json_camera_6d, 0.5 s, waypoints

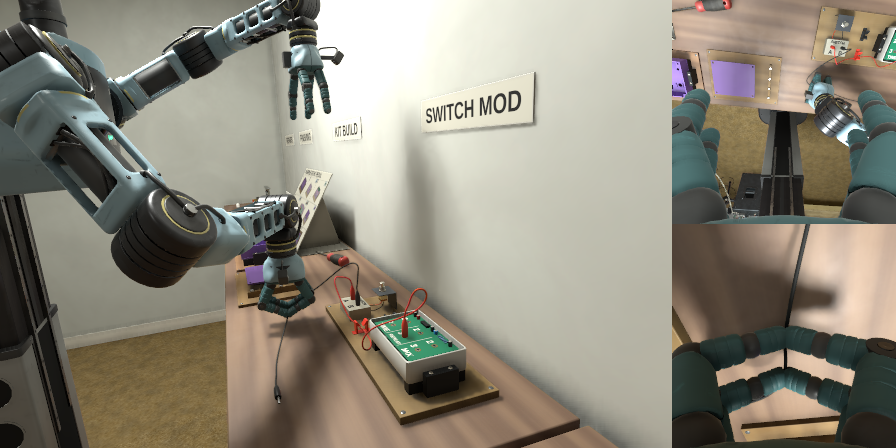R -97 191 796, 8 98 21, -99 10 -12, 0, tips 19 -3 109, 19 6 109, -19 5 110, -19 -5 110. L -60 -253 859, 7 98 21, 37 16 -91, 112, tips 19 66 131, 19 -66 131, -19 -66 131, -19 66 131. Base. Camera 361, -7 -98 -21
{"right": {"position": [-0.097, 0.191, 0.796], "rotation": [0.136, 0.195, -0.971, -0.988, 0.102, -0.118], "gripper": 0.000, "thumb": [0.019, -0.003, 0.109], "index": [0.019, 0.006, 0.109], "middle": [-0.019, 0.005, 0.110], "ring": [-0.019, -0.005, 0.110]}, "left": {"position": [-0.060, -0.253, 0.859], "rotation": [0.925, -0.143, 0.353, 0.374, 0.164, -0.913], "gripper": 0.112, "thumb": [0.019, 0.066, 0.131], "index": [0.019, -0.066, 0.131], "middle": [-0.019, -0.066, 0.131], "ring": [-0.019, 0.066, 0.131]}, "base": [0.000, 0.000, 0.000]}

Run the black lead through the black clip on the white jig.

{"right": {"position": [-0.033, 0.173, 0.729], "rotation": [0.207, 0.185, -0.961, -0.976, 0.109, -0.190], "gripper": 0.000, "thumb": [0.019, 0.010, 0.096], "index": [0.019, -0.014, 0.090], "middle": [-0.019, -0.014, 0.089], "ring": [-0.019, 0.015, 0.089]}, "left": {"position": [-0.060, -0.252, 0.858], "rotation": [0.925, -0.143, 0.353, 0.374, 0.164, -0.913], "gripper": 0.112, "thumb": [0.019, 0.066, 0.131], "index": [0.019, -0.066, 0.131], "middle": [-0.019, -0.066, 0.131], "ring": [-0.019, 0.066, 0.131]}, "base": [0.000, 0.000, 0.000]}
